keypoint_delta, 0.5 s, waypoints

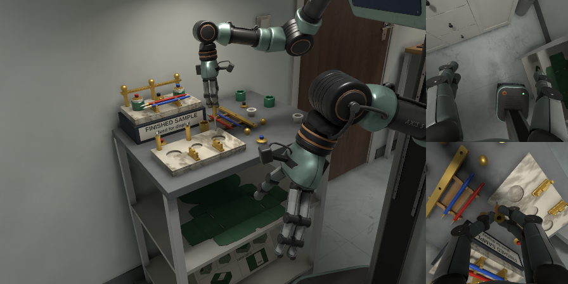R -21 404 1066, 7 100 -7, -22 -5 -97, 1, tips 0 -10 145, 12 10 147, -12 7 146. L 80 392 449, -41 91 -7, -16 0 99, 126, tips 0 75 145, 12 -74 147, -12 -74 147. Base. Camera 534, -3 46 89, 100 6 0

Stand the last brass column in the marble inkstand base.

R500515499498501497500501506t500511495i500487494m500496499 L500500500 B500500500
